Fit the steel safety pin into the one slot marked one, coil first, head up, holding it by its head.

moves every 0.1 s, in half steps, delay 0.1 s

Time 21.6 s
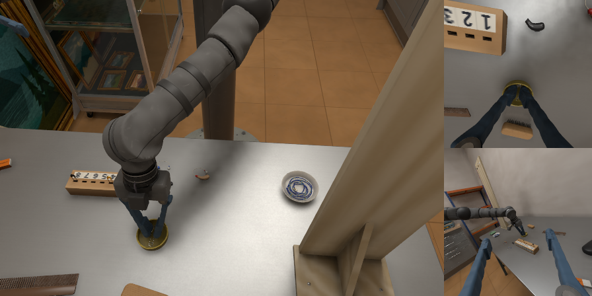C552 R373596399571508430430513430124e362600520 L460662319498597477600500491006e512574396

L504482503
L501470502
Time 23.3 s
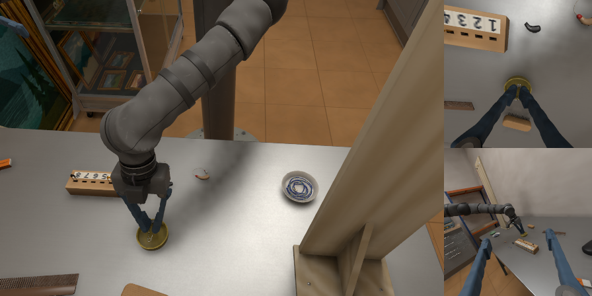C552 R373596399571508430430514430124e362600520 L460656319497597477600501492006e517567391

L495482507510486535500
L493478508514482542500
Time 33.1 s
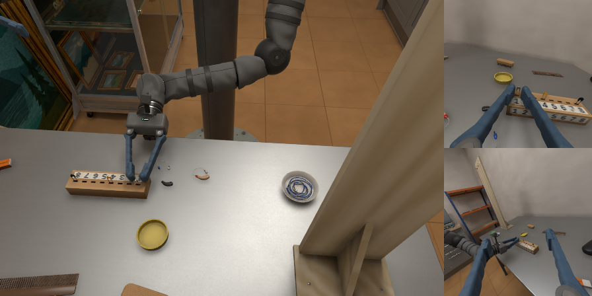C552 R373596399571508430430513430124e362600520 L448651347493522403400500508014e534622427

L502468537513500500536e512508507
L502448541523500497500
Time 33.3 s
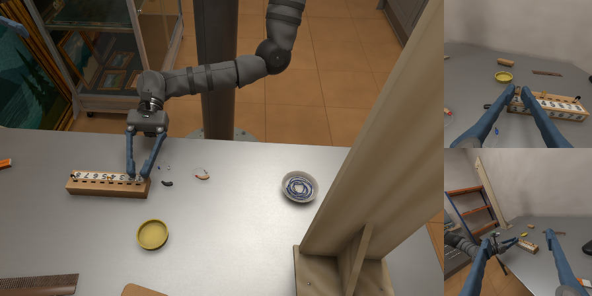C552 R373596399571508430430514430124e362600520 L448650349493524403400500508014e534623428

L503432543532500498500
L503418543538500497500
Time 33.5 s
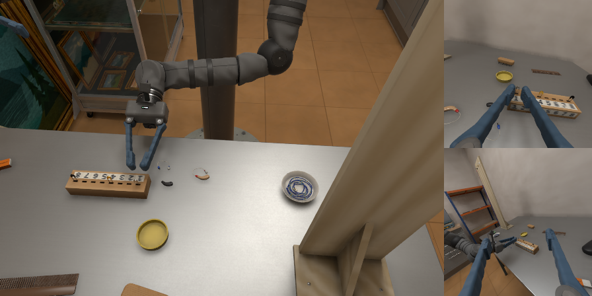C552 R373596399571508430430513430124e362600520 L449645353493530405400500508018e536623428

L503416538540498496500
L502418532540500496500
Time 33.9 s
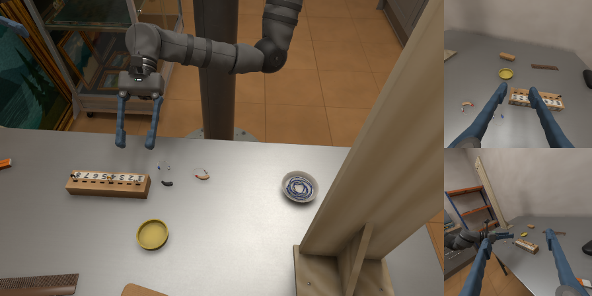C552 R373596399571508430430513430124e362600520 L449633359493550414400500508050e532625432

L501470511517500498500
hold
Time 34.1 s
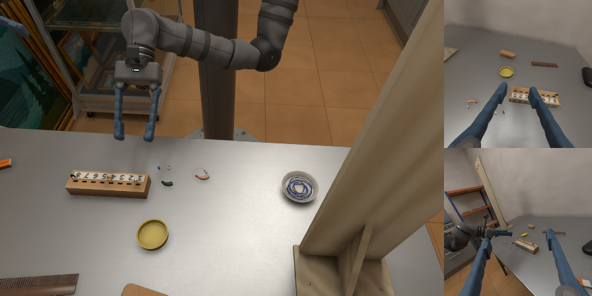C552 R373596399571508430430513430124e362600520 L449629360493556418400500508050e529624433

hold
hold
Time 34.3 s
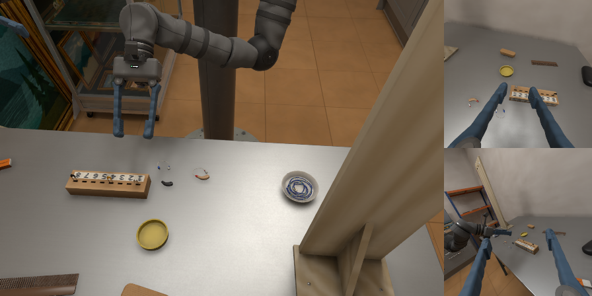C552 R373596399571508430430513430124e362600520 L449628360493558419400500508050e527624434

hold
hold
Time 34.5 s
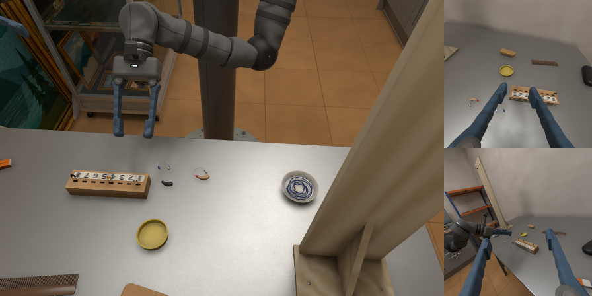C552 R373596399571508430430513430124e362600520 L449628361493559419400500508050e526624434

hold
hold
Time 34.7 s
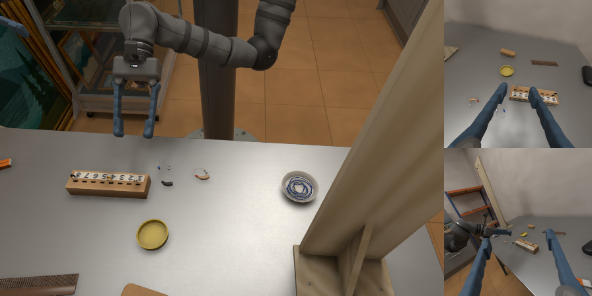C552 R373596399571508430430514430124e362600520 L449628360493559419400500508050e526624434

hold
hold
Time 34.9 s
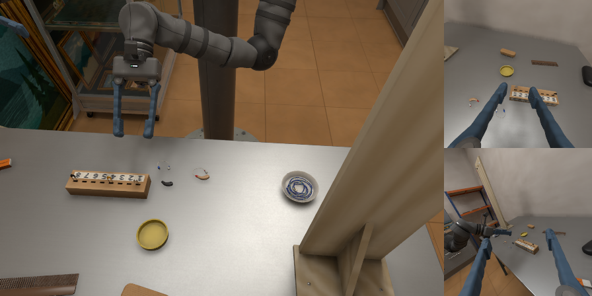C552 R373596399571508430430513430124e362600520 L449628360493559419400500508050e526624434

hold
hold
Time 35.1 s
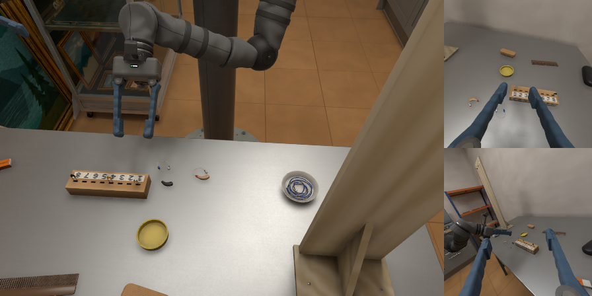C552 R373596399571508430430513430124e362600520 L449628360493559419400500508050e526624434

done
